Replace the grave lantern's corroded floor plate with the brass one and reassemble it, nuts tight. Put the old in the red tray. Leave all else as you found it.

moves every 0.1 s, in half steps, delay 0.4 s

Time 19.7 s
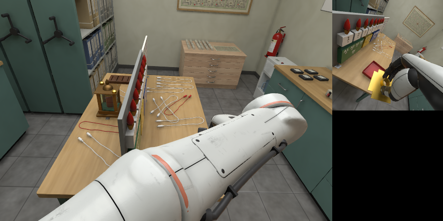C535 R539612351498600506506494600024t522542677i534587678m509587678r486561579l469559572e468542248

B494570463
B494571463
B494570463
B494569464
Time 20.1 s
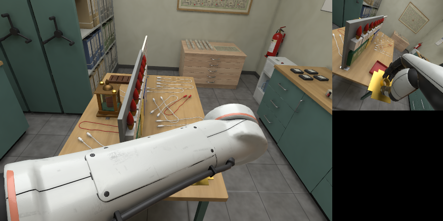C535 R521612342499600506516494599024t522542677i534587678m509587678r486561579l469559572e441542246

B494566465
B495564466
B495559469
B495555471
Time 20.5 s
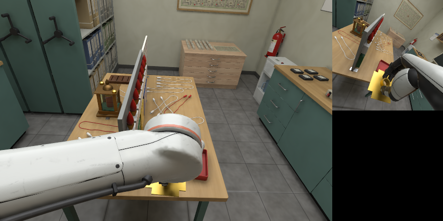C535 R501612333499600506527494596024t522542677i534587678m509587678r486561579l469559572e410542248

B495551473
B496545476
B496539480
B497532483
